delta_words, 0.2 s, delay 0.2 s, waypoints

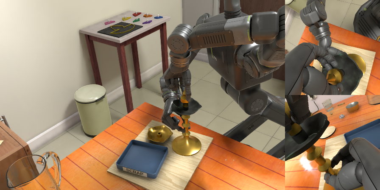R 92 665 799, 58 47 -66, -75 0 -66, 3, tips 15 34 124, 16 60 125, 7 45 63, -10 43 56, -22 42 50. L 96 524 797, 12 91 -39, 26 -41 -87, 34, tips 15 -22 125, 24 -71 125, 6 -72 126, -10 -43 56, -22 -42 50. Base. Camera 758, -5 53 85, 99 10 0

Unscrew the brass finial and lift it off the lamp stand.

R left 1 down 2 tipaway 0 close 3t499518493i503482493m500499501r500500500l500500500 L right 0 cw 58 open 3t500502500i500498500m500498500r500502506l501502505 B500501500
